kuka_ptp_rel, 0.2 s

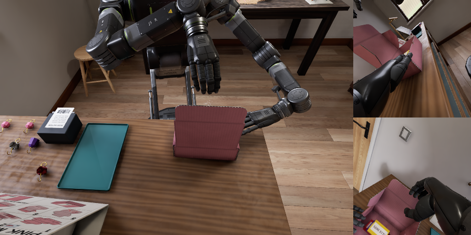R joints 89 2 -66 92 33 -98 72, 535 95 1093, 27 10 -96, 96 2 28, 38, tips 15 21 124, 21 73 125, 4 73 125, -13 74 122, -28 76 109. L joints 38 42 -25 68 105 -83 -86, 490 273 798, 6 -35 -93, -8 93 -36, 29, tips 56 -104 75, 27 -142 98, 4 -154 102, -18 -145 97, -40 -123 85. Torso joints 267. Base. Camera 977 -29 1454, -67 3 -74, 9 100 -4

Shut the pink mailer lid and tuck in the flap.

R: PTP_REL {A1 6.64, A2 -4.37, A3 -4.26, A4 -15.70, A5 5.21, A6 8.28, A7 -6.17}
R: GRIP(37.9)
L: GRIP(27.4)
L: SET_middle({middle_x 0.0, middle_y -0.8, middle_z -1.2})
